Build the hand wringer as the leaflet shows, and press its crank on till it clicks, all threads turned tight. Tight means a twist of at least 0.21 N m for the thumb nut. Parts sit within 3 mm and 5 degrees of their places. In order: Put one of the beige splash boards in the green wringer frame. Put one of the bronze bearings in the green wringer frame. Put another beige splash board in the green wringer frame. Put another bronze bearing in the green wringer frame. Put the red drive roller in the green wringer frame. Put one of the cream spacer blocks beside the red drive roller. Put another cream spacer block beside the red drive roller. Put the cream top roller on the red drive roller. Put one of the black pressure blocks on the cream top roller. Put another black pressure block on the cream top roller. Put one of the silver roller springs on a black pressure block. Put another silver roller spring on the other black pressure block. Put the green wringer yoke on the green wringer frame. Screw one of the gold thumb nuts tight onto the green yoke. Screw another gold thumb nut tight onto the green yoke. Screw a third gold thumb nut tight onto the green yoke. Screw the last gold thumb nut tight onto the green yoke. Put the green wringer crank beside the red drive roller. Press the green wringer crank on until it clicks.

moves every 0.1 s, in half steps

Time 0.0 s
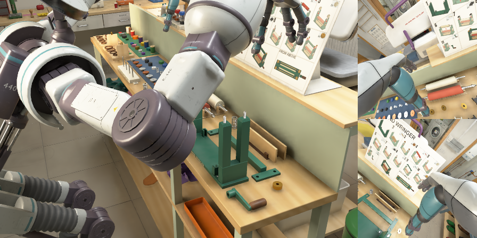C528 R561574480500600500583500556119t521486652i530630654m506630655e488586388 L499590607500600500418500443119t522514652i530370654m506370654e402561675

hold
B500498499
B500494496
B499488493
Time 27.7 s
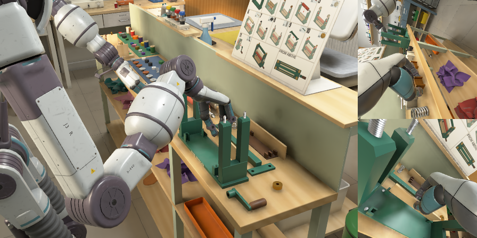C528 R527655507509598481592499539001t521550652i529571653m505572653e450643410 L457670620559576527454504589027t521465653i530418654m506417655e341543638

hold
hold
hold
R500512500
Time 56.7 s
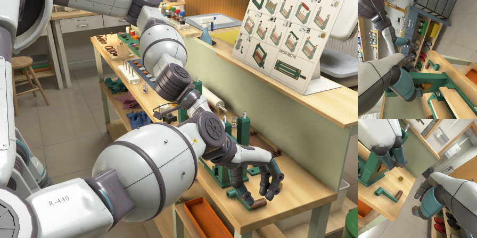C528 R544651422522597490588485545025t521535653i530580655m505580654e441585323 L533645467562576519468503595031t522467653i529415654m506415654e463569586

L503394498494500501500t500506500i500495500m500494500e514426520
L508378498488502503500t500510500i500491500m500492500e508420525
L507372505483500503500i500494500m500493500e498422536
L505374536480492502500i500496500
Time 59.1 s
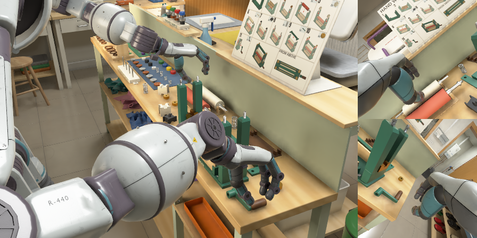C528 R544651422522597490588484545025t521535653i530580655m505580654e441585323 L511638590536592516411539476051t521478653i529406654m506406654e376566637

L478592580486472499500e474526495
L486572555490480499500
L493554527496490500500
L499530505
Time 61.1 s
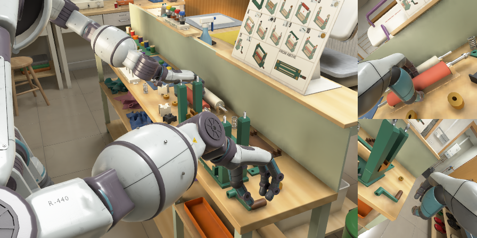C528 R544651422522597490588485545025t521535653i530580655m505580654e441585323 L508667600534593515415537464050t521478653i530407654m506407655e375578632

Lt500499500i500501500m500501500
Lt500497500i500503500m500503500
Lt501490498i500506499m500504499
Lt502477495i500514497m500508498
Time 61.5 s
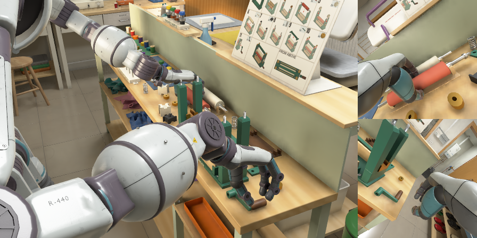C528 R544651422522597490588485545025t521535653i530580655m505580654e441585323 L508667600534593515414537464042t522473653i530411654m506410654e375578632

Lt502474494i500515497m500508498
Lt502477494
Lt502472493i500517496m500509498
Lt502471492i500518496
Lt503469491i499520495m501511497
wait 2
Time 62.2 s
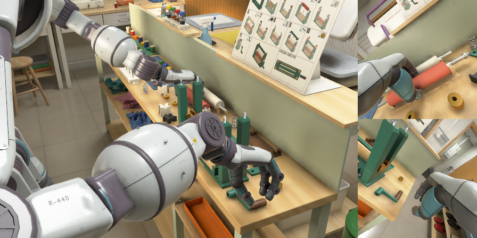C528 R544651422522597490588485545025t521535653i530580655m505580654e441585323 L509667600534593515415537464039t522471653i529412654m506411654e375578632

L500468500i500520495m500511497
L499436498
L501406495e490456518
L496396486e492454518
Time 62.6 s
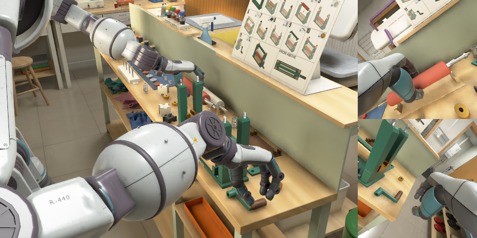C528 R544651422522597490588485545025t521535653i530580655m505580654e441585323 L509654599535593515415538464039t522472653i530412654m506412654e373574634

L497388460e502462515
L498384437e514472508
L501380418e528478504
L502380416e538482501
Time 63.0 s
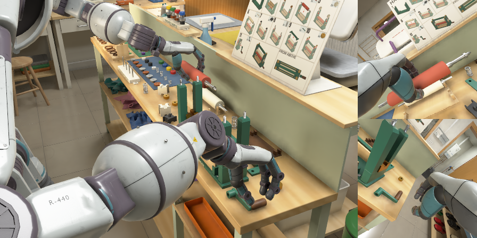C528 R544651422522597490588485545025t521535653i530580655m505580654e442585323 L509631587535593515415538464039t522472653i530412654m506412654e375567637

L502390408e552490497
L504396400e569498492
L506412388e589512482
L507428378e607524472
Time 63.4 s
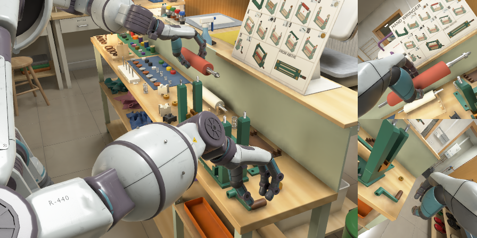C528 R544651422522597490588485545025t521535653i530580655m505580654e442585323 L510612566535593515415538464039t522472653i530412654m506412654e388567635

L510448367e623536456
L511466361e632544441
L514480357e638548426
L514490357e637550413
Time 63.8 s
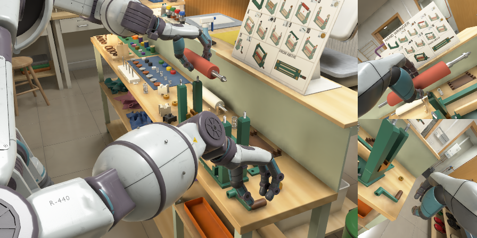C528 R544651422522597490588485545025t521535653i530580655m505580654e442585323 L513607539535593515415538464039t522472653i530412654m506412654e413575625

L514492357e632548401
L514496357e625544392
L515504359e613540385
L518518369e595538386
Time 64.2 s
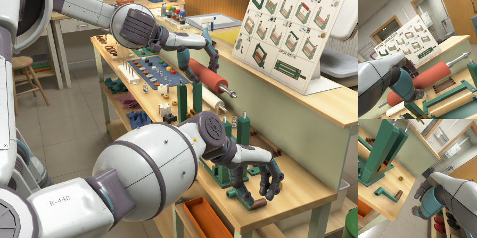C528 R544651422522597490588485545025t521535653i530580655m505580654e442585323 L516608510535593515415538464039t522472653i530412654m506412654e439585604

L517552407e554540418
L516582451500500500500e511540456
L507598489t501468490e482540485
L501594502e470536497
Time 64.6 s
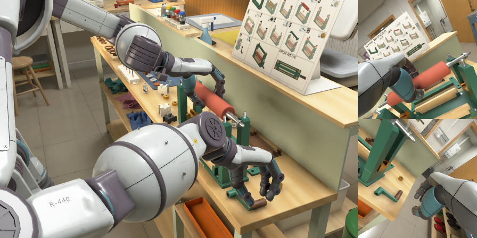C528 R544651422522597490588485545025t521535653i530580655m505580654e442585323 L519624500534593516415537464039t522472653i530412654m506412654e445593592

L498594504e468534500
L498590501e471530498
L500576500e478524499
L498556501e485518497
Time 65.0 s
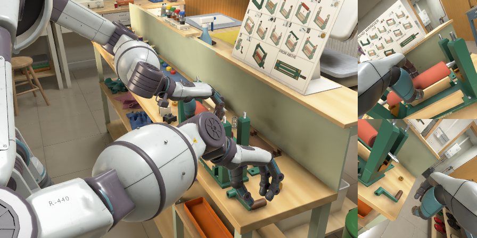C528 R544651422522597490588485545025t521535653i530580655m505580654e441585323 L519642501534593515415538464039t521472653i530412654m506411654e439600591

L498528501e490510499
Le496504500
hold
hold
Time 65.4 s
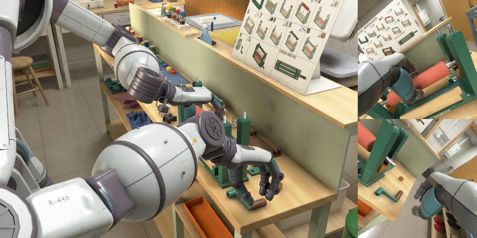C528 R544651422522597490588485545025t521535653i530580655m505580654e441585323 L519645501534593515415537464039t521472653i530412654m506411654e438601591

L500506500
L501516502500498500500
L499522503
L498518501e498504497
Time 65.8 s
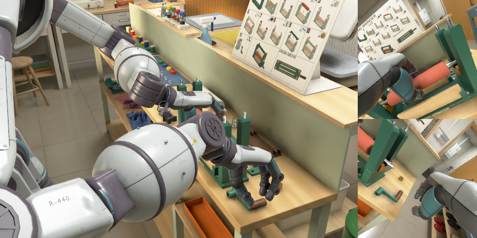C528 R544651422522597490588485545025t521535653i530580655m505580654e441585323 L519649501534593515415537463039t521472653i530412654m506411654e437603590

L497516499e499502498
L499514498e498504497
Le499504498
hold
hold
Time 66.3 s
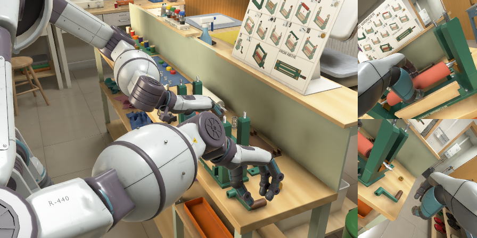C528 R544651422522597490588485545025t521535653i530580655m505580654e442585323 L519651501534593515415537463039t521471653i530412654m506411654e436604590

L498498501
L500502500t502476494i500515497m500508498
Lt501492498i500505499m500503499
L500500500t500501500i500499500m500499500
hold
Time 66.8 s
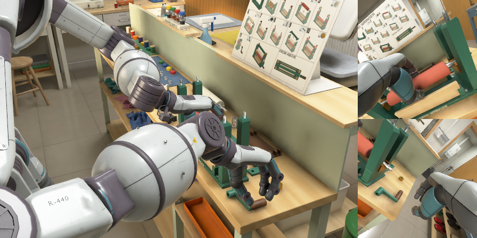C528 R544651422522597490588485545025t521535653i530580655m505580654e441585323 L519651501534593515415537463043t521473653i530410654m506410655e436604590

L503498501t500501500
Li500499500m500499500
L500494500t500502500i500497500m500497500
L492472498501500502500t500507500i500493500m500494500
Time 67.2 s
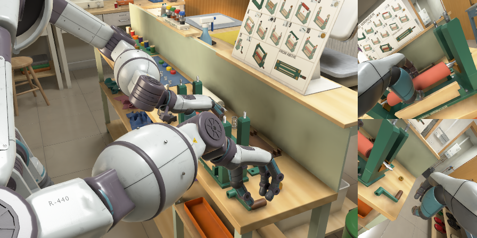C528 R544651422522597490588485545025t521535653i530580655m505580654e442585323 L519651501534593515415537463047t521475653i530408654m506408655e436604590

L485444497505502504500t500503500i500498500m500499500e514478508
L486418515513518513500t501500500i500501500e520440537
L491406540521536525500t500497500i500503500m500503500e518400570
L499398561530550531500i500502500e512370592
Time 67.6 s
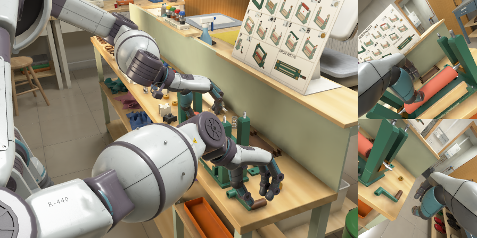C528 R544651422522597490588484545025t521535653i530580655m505580654e441585323 L516634506526594520407530482048t521477653i530408654m506408655e439593597

L499396570534558534500e505356595
L499396573533562532500e492350593
L495400575532562530500e476354586
L488414579531560528500e458364578
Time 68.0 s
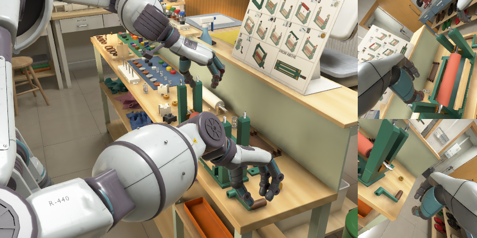C528 R544651422522597490588485545025t521535653i530580655m505580654e441585323 L515614521518592534404509528047t521476653i530409654m506408655e438564615

L481428586528558528500e440376572
L470448594523556528500
L459464600518554531500
L450484608513552530500
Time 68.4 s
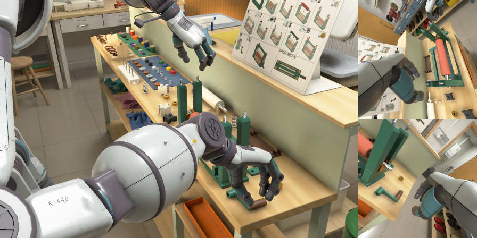C528 R544651422522597490588485545025t521535653i530580655m505580654e441585323 L508604540515589542423484562047t521476653i530409654m506408655e424543629

L446500613506548529500
L441522613498544529500e378468549
L439538610491540528500e383482538
L441560602483536526500
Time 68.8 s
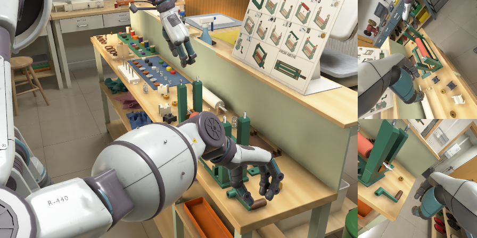C528 R544651422522597490588484545025t521535653i530580655m505580654e441584323 L496610561511593536450474582047t521476653i530409654m506409655e400536638

L444580591475530524500
L452598577470524520500
L457610565468520516500
L460618551468514512500e461544500
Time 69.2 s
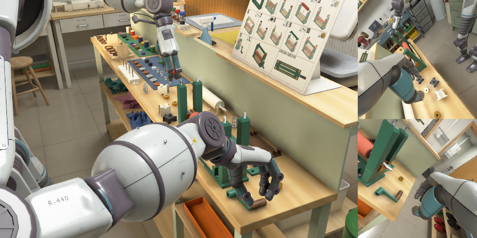C528 R544651422522597490588485545025t521535653i530580655m505580654e441585323 L485630575504599514468488594047t521476653i530409654m506409655e383543641

L464620542470510508500e471546498
L468616537474506504500e479546496
L472608531479502503500
L483580519487500498500
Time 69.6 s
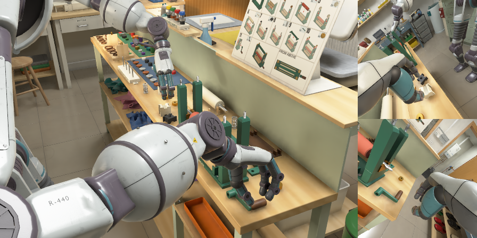C528 R544651422522597490588485545025t521535653i530580655m505580654e442585323 L479653581501600496471504596047t521476653i530409654m506409655e379552640

L491558508
L498530501
hold
L500498500500500500500
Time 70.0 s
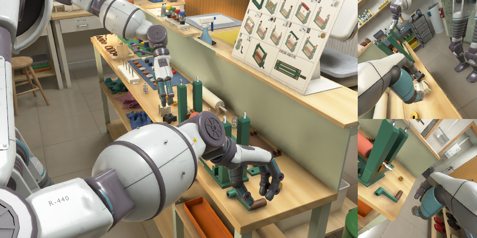C528 R544651422522597490588485545025t521535653i530580655m505580654e442585323 L478658582502600496471505596047t521476653i530409654m506409655e379556639

hold
L498500501
L500504500
L500514500
